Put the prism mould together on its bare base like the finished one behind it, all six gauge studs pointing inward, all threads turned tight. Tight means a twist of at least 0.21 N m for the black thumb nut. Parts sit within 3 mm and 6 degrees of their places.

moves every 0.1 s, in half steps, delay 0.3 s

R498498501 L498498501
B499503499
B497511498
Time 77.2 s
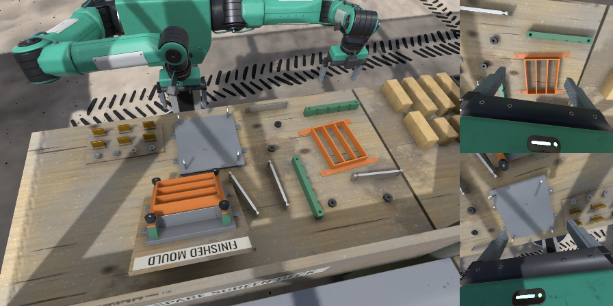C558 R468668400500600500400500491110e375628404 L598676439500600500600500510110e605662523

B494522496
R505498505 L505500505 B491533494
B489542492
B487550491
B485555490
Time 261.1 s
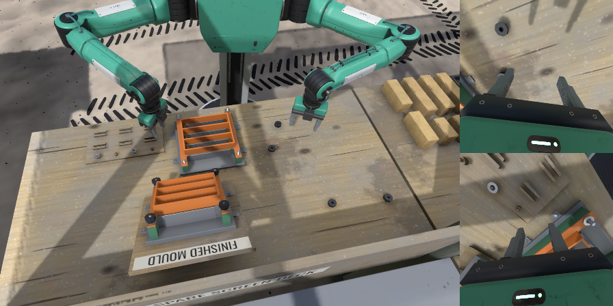C558 R435716409501600499548500588044e367652474 L573713414499600499596500472081e652655464

R445516474499536502500
R467510484499522502500
R487504494
R498498499
hold
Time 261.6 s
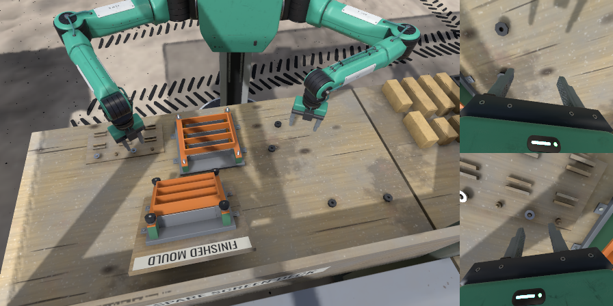C558 R413723398501600499582500558044e365655478 L573713414499600499596500472081e652654464

R501496502500500500500
R501500502500500500492
R498506506
R495512509
R492522514
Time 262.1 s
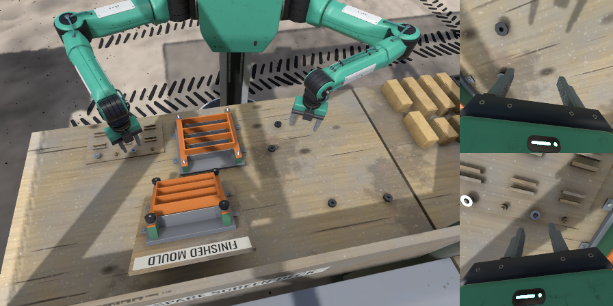C558 R412724397500600499584500554044e365655478 L573713414499600499596500472081e652654464

R491532516
R494536513
R498532508
R501522504
R501512502
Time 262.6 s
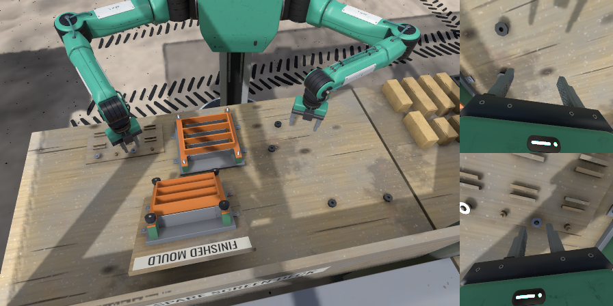C558 R410729400500600499584500554036e363657480 L573713414499600499596500472081e652654464

R501504502
hold
hold
R499498502500500500464
hold
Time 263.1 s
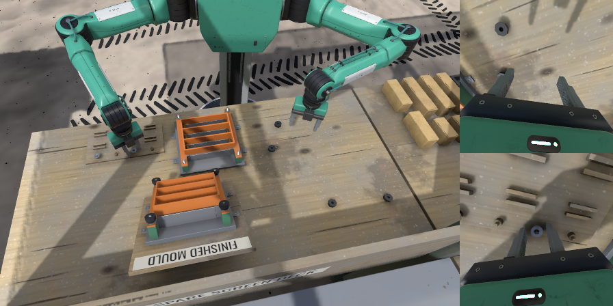C558 R410735400500600499584500554036e363659480 L573713414499600499596500472081e652654464

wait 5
R502496501
R504496501
hold
hold
hold
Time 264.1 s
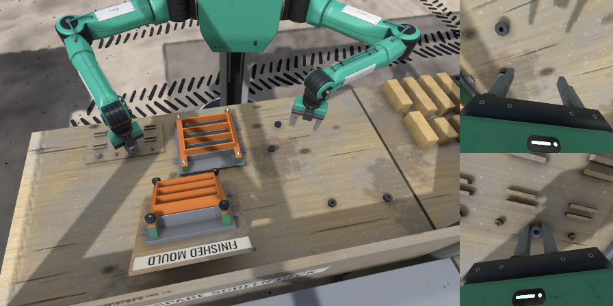C558 R410735400500600499584500554021e363659480 L573713414499600499596500472081e652654464

R501492502
R501484502e501490496
R504474501500502500500
R509466498498506499500
R527464491500518500500
R548464485500530500500
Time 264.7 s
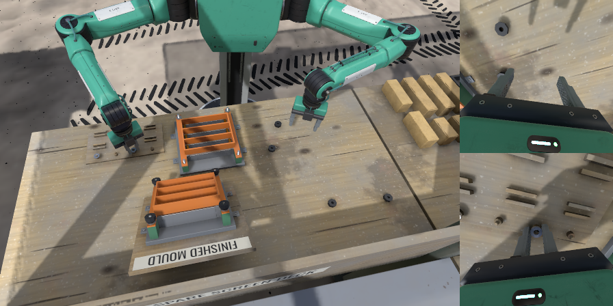C558 R410733400500600499584500554021e363658480 L573713414499600499596500472081e652654464

R569468476500542500500
R584468470500552500500e542482439
R590468468500558500500
R590466468500558500500
R588466467500558500500
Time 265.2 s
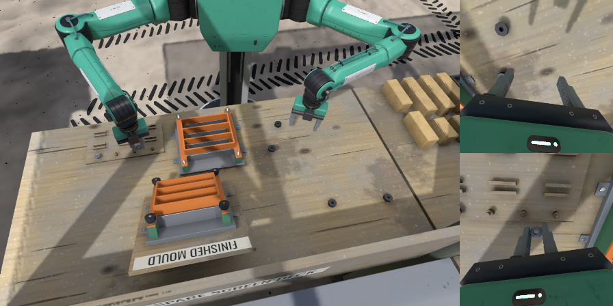C558 R420724397501600499594500534021e367655473 L573713414499600499596500472081e652654464

R588470469500558500500
R588470469498558499500
R586472468498556499500
R572478475500546500500
R555484482500534500500
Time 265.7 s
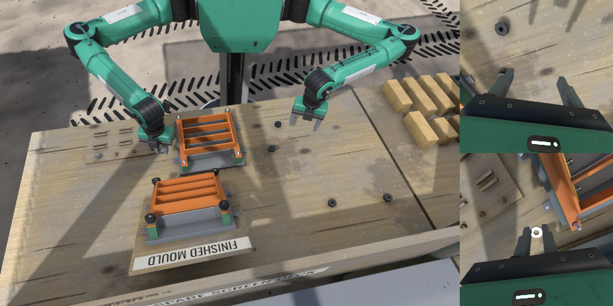C558 R445716387500600500598500479021e382651456 L573713414499600499596500472081e652655464

R529490492498520499500
hold
hold
hold
hold
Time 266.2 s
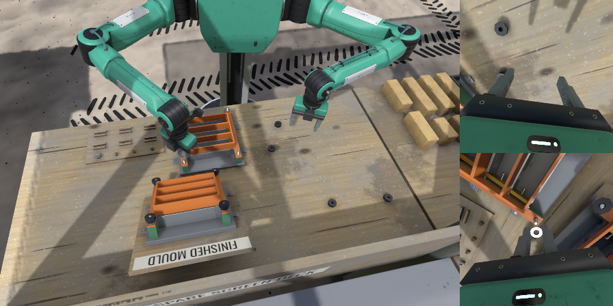C558 R463711381500600499583499444021e395648446 L574713414499600499596500472081e652655464

hold
hold
R498500501
hold
hold
hold
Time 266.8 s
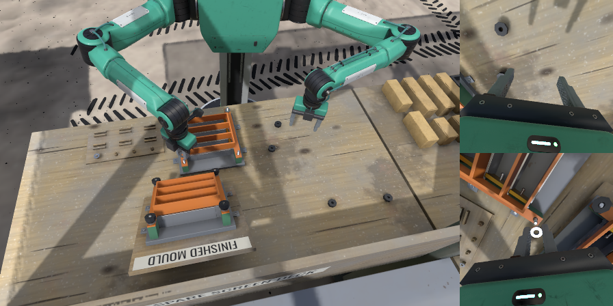C558 R462711381500600499583499444021e395648446 L573713414499600499596500472081e652655464

R499502502e505494497
R499506502e508498494
R501512504
R501520504
R499520502
R499518502
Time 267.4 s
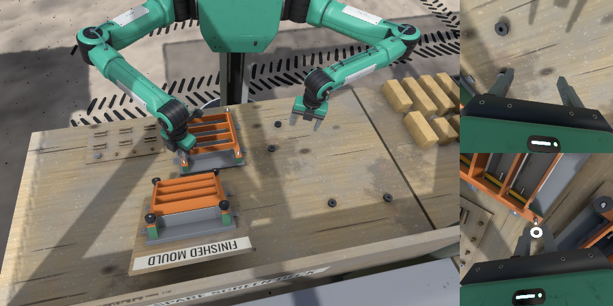C558 R462712381500600499583499444021e395648446 L573713414499600499596500472081e652654464

R499516504
R499514504
R499512502
R499514502
R499516502
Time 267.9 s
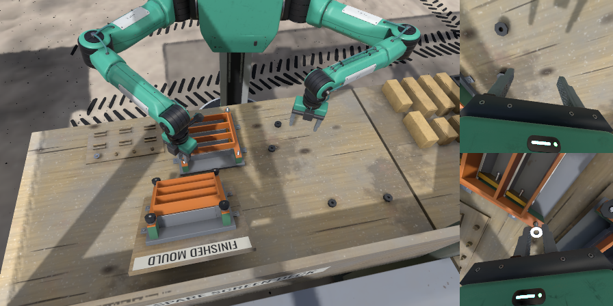C558 R462718381500600499583499444021e395651446 L573713414499600499596500472081e652655464

R499516502
R499514502
R501510502
R501504502
R499500502
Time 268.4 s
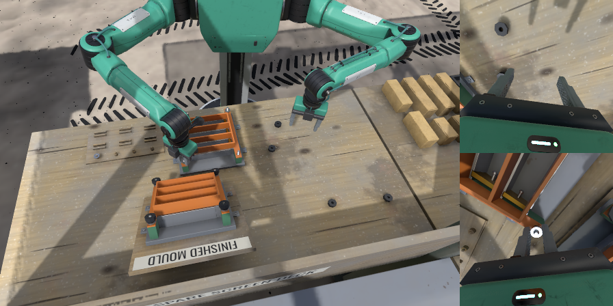C558 R462722381500600499583499444021e395653446 L573713414499600499596500472081e652655464

hold
hold
R499498502500500500510
hold
hold
hold
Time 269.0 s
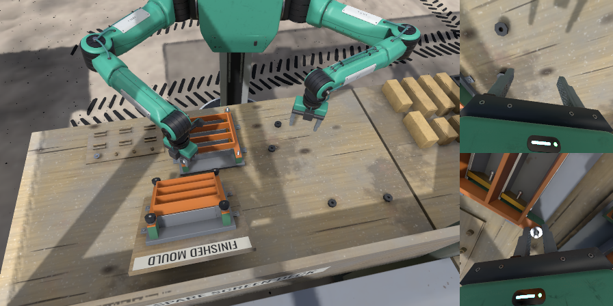C558 R462724381500600499583499444021e395654446 L573713414499600499596500472081e652655464

hold
hold
R499490502
R499478502
R497462503
R491452504500500500513
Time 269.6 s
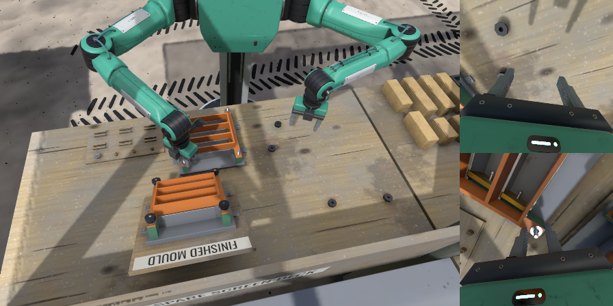C558 R462724381500600499583499444031e395654446 L573713414499600499596500472081e652655464

R469458506500496500500
R443474509500494500500
R420490510501490498500
R405500512501488498500
R401508513500488500500e452502543
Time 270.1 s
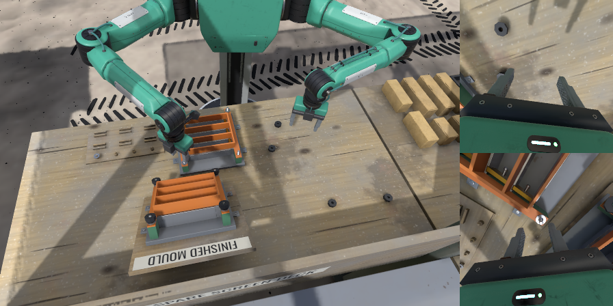C558 R458714382500600499584499445044e393650448 L574713414499600499596500472081e652655464

R401510513499488502500
R401512513500486500500
R401512513500486500500
R401512513499488502500
R401512513499488502500
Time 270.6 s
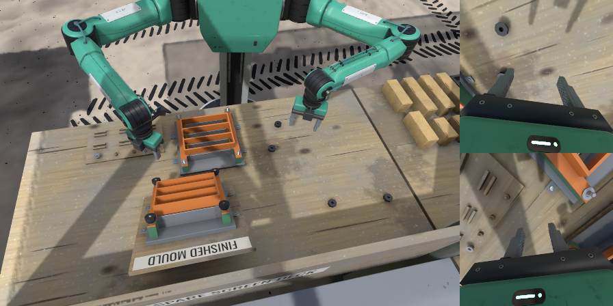C558 R431715384501600499589499455044e379650460 L573713414499600499596500472081e652655464

R402512514500488500500
R403512512500488500500
R401512513500488500500e481502530
R402512514500488500500
R407508513499488502500
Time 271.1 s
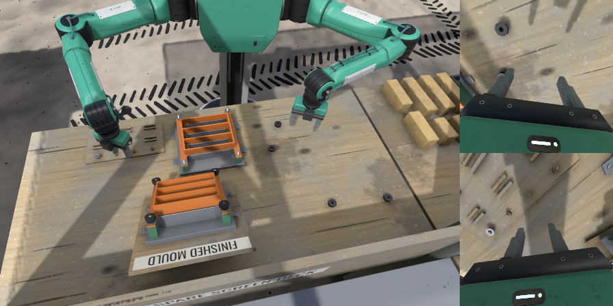C558 R403719387501600499594499467044e368654473 L573713414499600499596500472081e652655464

R418508512499488502500
R439508510500492500500
R465504507500496500500
R485498502
hold
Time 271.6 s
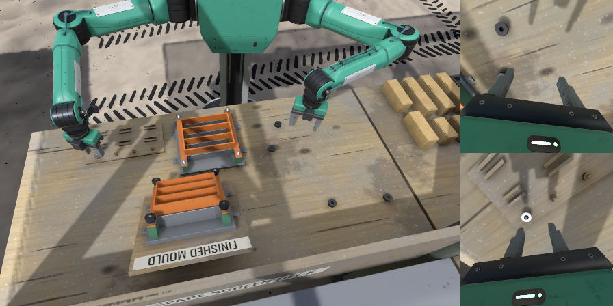C558 R378723390501600499597499478044e362656482 L573713414499600499596500472081e652655464

hold
R501498502
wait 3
R503496503
hold
hold
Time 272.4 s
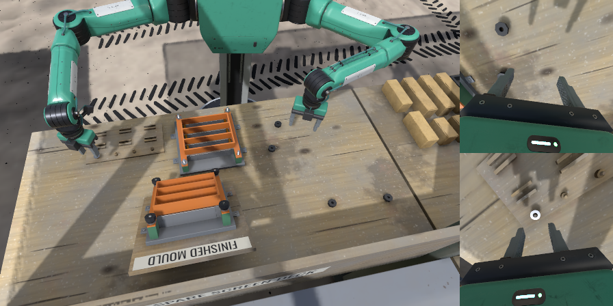C558 R374724390501600499598499479044e362656483 L573713414499600499596500472081e652655464

hold
R503504505500500500492
R504512509
R504524516
R505534520
R504534516
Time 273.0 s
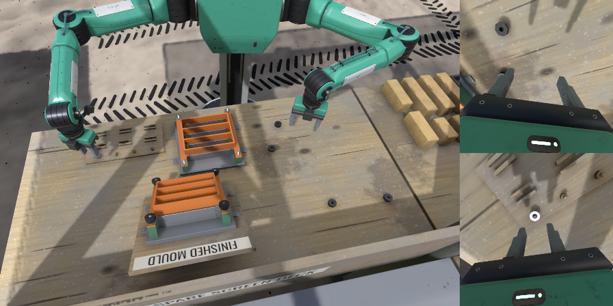C558 R375724391501600499598499479036e362656483 L573713414499600499596500472081e652655464

R504528507
R503522505
R501514502
hold
hold
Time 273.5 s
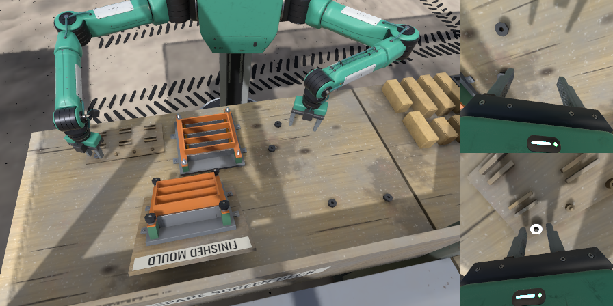C558 R375733394501600499598499479036e361659485 L573713414499600499596500472081e652655464

R501498502499500502464
hold
hold
hold
hold
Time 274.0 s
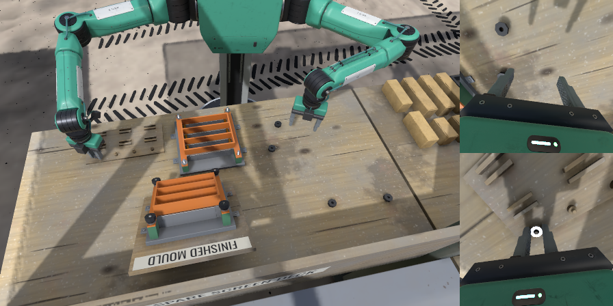C558 R375735394500600499598500479021e361660485 L573713414499600499596500472081e652655464

hold
R502490501
R502482501
R506472502500498500500
R514466502500496500500
R535464502500492500500
R558468500500486500500
R582472498500480500500
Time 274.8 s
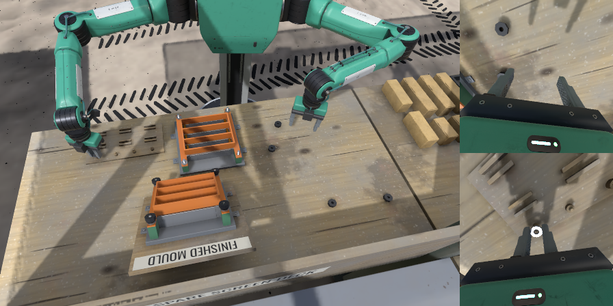C558 R376732394500600499598500479021e361659485 L573713414499600499596500472081e652655464

R598474499500476500500e518484468
R602476498500474500500
R604476499501474498500
R602478500501476498500
R600478499500476500500
